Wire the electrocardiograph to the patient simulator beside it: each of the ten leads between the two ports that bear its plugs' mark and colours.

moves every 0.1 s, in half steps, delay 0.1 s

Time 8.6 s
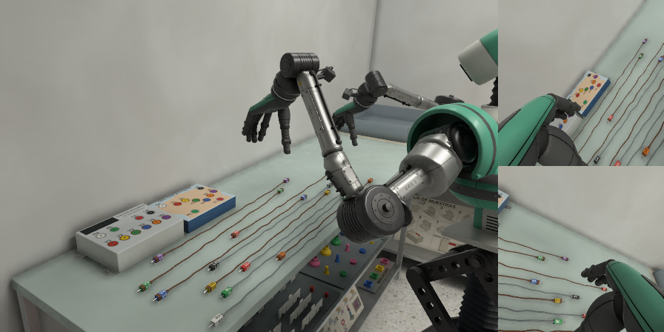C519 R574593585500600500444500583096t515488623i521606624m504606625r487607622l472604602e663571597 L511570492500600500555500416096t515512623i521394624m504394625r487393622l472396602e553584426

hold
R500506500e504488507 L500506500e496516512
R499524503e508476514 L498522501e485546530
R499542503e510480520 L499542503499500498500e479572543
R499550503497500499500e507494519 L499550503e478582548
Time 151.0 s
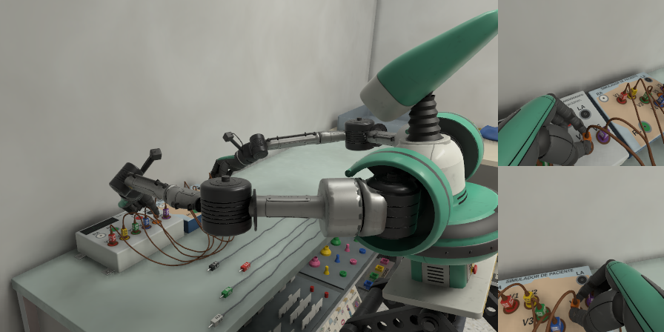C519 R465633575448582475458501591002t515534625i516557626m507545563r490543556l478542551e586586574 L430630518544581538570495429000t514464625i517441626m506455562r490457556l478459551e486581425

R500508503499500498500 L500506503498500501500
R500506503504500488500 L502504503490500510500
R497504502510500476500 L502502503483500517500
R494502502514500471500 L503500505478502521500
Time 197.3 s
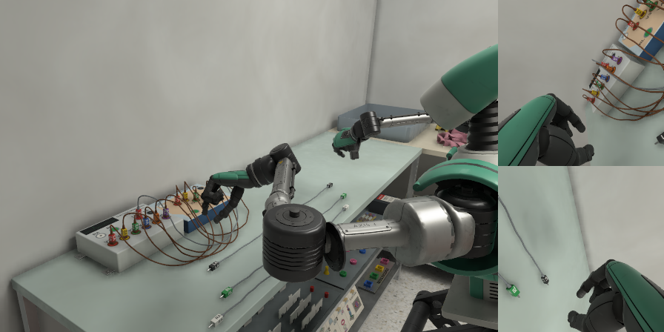C519 R583611596538573556417500556011t515528625i515566626m506543574r490541566l478539559e669567567 L478611472455582464581520445011t515471625i515435625m507456574r490460566l479461559e514580390

L544492438463498489500e502506486
L538490449472498491500e503504493
L527492462478498493500e502502496
L518496473484498494500e500502497
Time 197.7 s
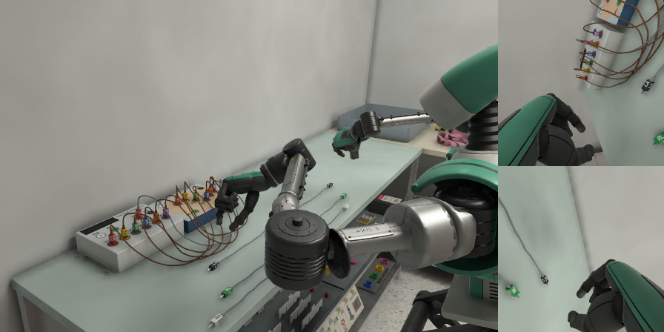C519 R583611596538574556417500556011t515528625i515566626m506543574r490541566l478539559e669567567 L487609460460575447582503443011t515471625i515435625m507456574r490460566l479461559e515581388

L508498487491500497500
L502498496
hold
hold
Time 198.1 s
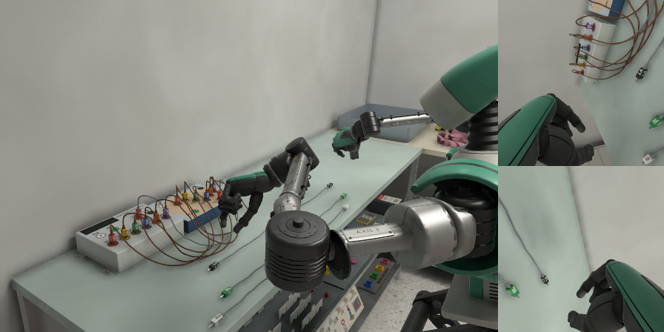C519 R583611596538573556417500556011t515528625i515566626m506543574r490541566l478539559e669567567 L488608458461573444582500443011t515471625i515435625m507456574r490460566l479461559e515581388

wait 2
L500500500
hold
L499500498
hold
L500500500
hold
R500500500 L500500500
R500510500502500499500 L500510500498500501500
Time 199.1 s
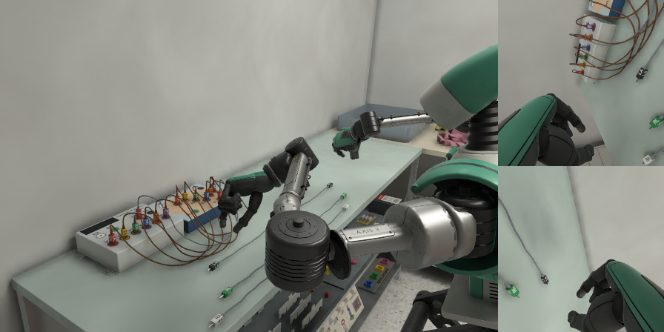C519 R583611596538573556417500556011t515528625i515566626m506543574r490541566l478539559e669567567 L488609459461573444582500443011t515471625i515435625m507456574r490460566l479461559e515581388

R500522500503500498500 L500526500497500502500
R500546500507500495500 L500552503493500505500
R498566501511500492500 L500576503490500507500
R498584501513502491500 L500594503487500509500
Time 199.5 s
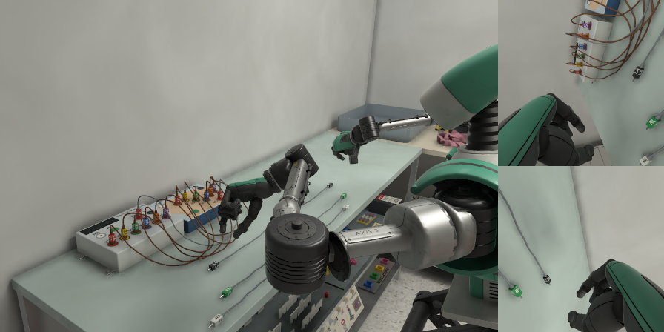C519 R583618596540571559417500556011t515528625i515566626m506543574r490541566l478539559e667569568 L487616459460570441582500443011t515471625i515435625m507456574r490460566l479461559e515585389

R498588501513502491500e461524510 L501600504487500509500
R500588503513500491500e462536509 L501598504487500509500
R500584503513500491500e460532509 L501592504488502511500
R501566502511500492500 L501574502491502508500
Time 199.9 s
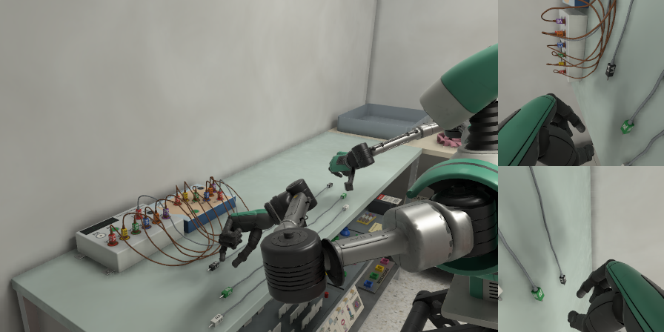C519 R582635597545562565418500557011t515528625i515566626m506543574r490541566l478539559e658574570 L487636459456562435582500443011t515471625i515435625m507456574r490460566l479461559e515592394

R500544500508500494500 L500552500493500505500
R497518500 L498524501497500502500
hold
R502500499
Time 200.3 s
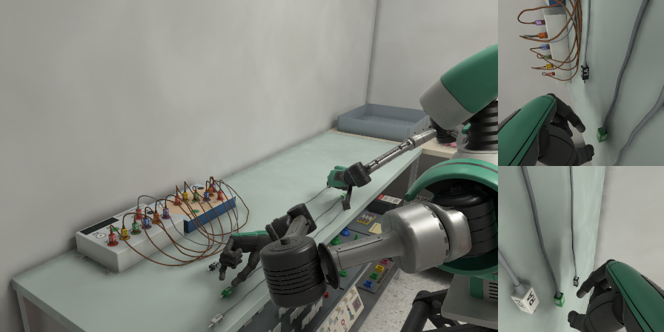C519 R582643597547557567418500557011t515528625i515566626m506543574r490541566l478539559e654576570 L487645459453557433582500443011t515471625i515435625m507456574r490460566l479461559e515596396

L502498499
hold
hold
hold
R498498501
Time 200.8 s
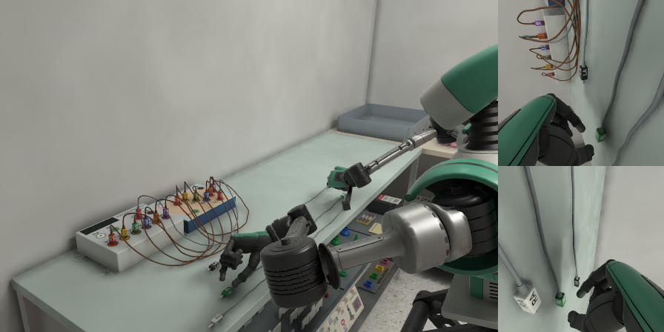C519 R583644597547557567418500557011t515528625i515566626m506543574r490541566l478539559e654576570 L487645459453557433582500443011t515471625i515435625m507456574r490460566l479461559e515596396

hold
hold
hold
R499510498 L501510502500502500500
R499522498500498500500 L500520503e500502503
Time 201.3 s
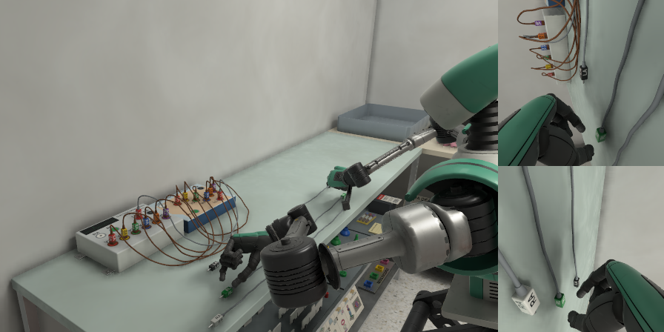C519 R582643597547557567418500557011t515528625i515566626m506543574r490541566l478539559e654576570 L487645459453557433582500443011t515471625i515435625m507456574r490460566l479461559e515596396

R500528500 L500528503500502500500e501504504
R500526500 L500526503e501506504
R500522500 L502522499
R502518499t500503500i500497500 L500516497t499496500i500503500
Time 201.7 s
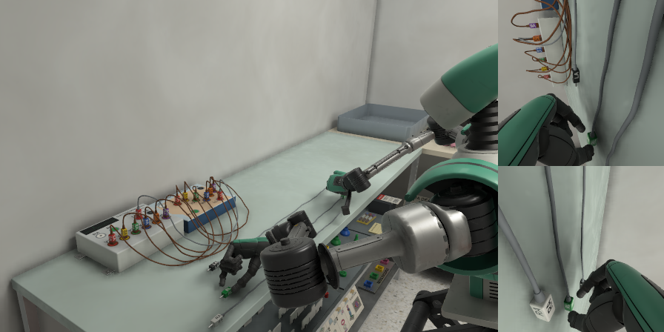C519 R582649597546557568417500556011t515528625i515566626m506543574r490541566l478539559e652578571 L487650460452557434581500442011t515471625i515435625m507456574r490460566l479461559e516597397

Rt500506500i500495500 L500508500t500494500i501505500
Ri500495500
Rt500506500i501494500 Lt501494500i501506500
Rt500505500i501494500 Lt501494500i501506500
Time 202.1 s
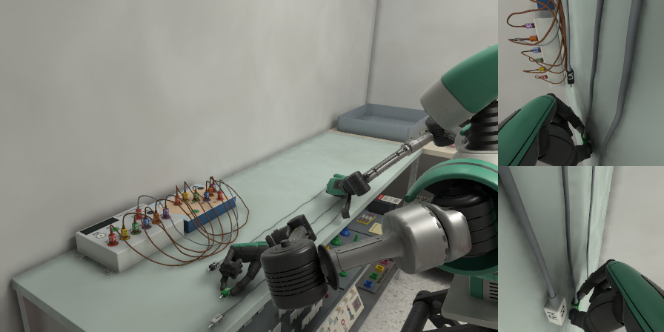C519 R582651597546557568417500556005t515533625i515562626m506543574r490541566l478539559e652578571 L487652460452557433581500442005t514467625i515438626m507456574r490460566l479461559e516598397

Ri500498500 Lt501494500i501506500
Rt500505498i500495498 Lt501496498i501505498
R500500500t500509496i501491496m500500497r500500498l501500498 Lt501492497i501509497m500500499r500500498l500500499
Rt501512495i502488495r500500497 Lt501488495i502513495m500500497r500500497l501500497
